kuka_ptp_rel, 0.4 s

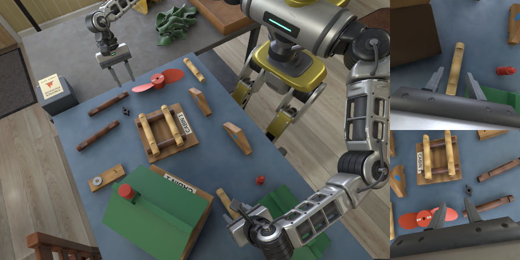R joints 77 70 -79 83 -67 75 -66, 481 -352 115, 13 48 -87, 96 -26 0, 42. L joints 59 38 -52 60 -88 91 -88, 527 240 38, -11 -50 -86, -98 22 0, 52. Torso joints 357. Base. Camera 673 261 771, -31 -37 -88, -72 69 -4

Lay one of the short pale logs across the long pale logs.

L: PTP_REL {A1 -1.62, A2 -0.90, A3 -0.60, A4 -0.18, A5 -0.55, A6 -2.14, A7 -0.30}
